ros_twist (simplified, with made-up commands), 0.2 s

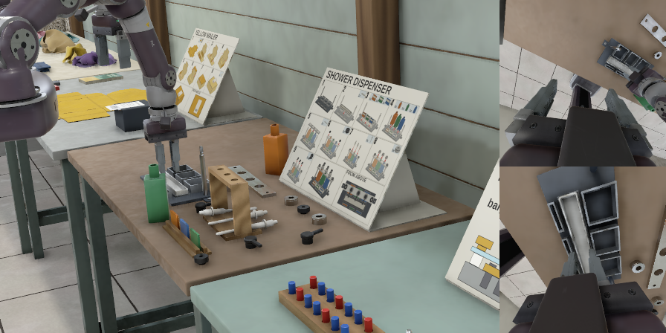R 403 96 59, 0 1 -100, 100 4 0, 24. L 326 301 300, 0 0 -100, 40 -92 0, 94. Base. Camera 63 -1848 615, 26 92 -28, 95 -29 -7

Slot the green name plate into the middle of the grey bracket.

right_twist: {linear: {x: -0.006, y: -0.059, z: 0.194}, angular: {x: 0.02, y: 0.02, z: -0.67}}
right_gripper: {position: 0.024}
left_twist: {linear: {x: -0.003, y: -0.001, z: 0.001}, angular: {x: 0.00, y: 0.00, z: 0.00}}
left_gripper: {position: 0.094}
cmd_vel: {linear: {x: 0.000, y: 0.000}, angular: {z: 0.00}}
